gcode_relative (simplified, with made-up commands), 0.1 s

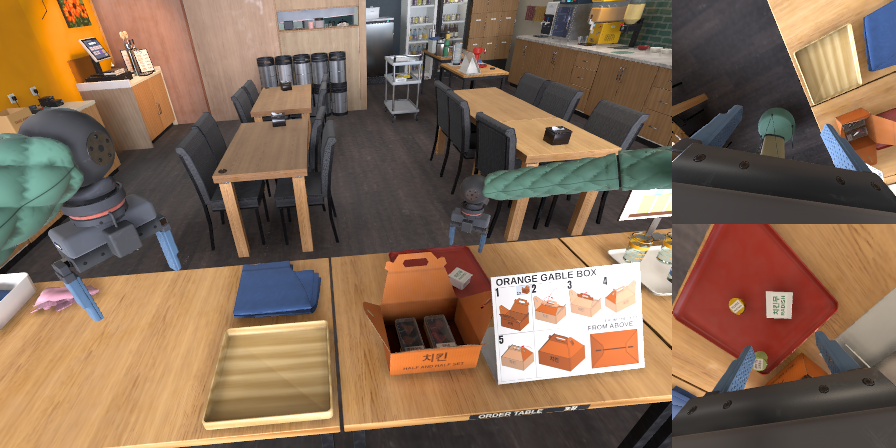R 551 -790 206, 0 0 -100, -100 -7 0, 84. L 799 77 596, 0 0 -100, 0 -100 0, 110. Base. Camera 327 205 930, 51 -66 -55, -81 -58 -6

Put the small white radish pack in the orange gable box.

T1 G91 G1 X1.0 Y-9.0 Z-21.0 A0.2 B0.1 C-3.5 S84.4
